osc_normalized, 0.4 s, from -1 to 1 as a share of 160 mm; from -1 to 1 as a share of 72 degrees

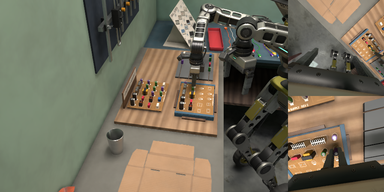R 445 -191 70, 0 0 -100, -51 -86 0, 13. L 490 191 326, 0 0 -100, 0 -100 0, 110. Base. Camera 1054 882 905, -23 -76 -60, -95 32 -3

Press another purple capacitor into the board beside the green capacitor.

[0.002, 0.001, -0.092, 0.000, 0.000, 0.000, 0.99, 0.000, 0.000, 0.000, 0.000, 0.000, 0.000, -1.00, 0.000, 0.000, 0.000]
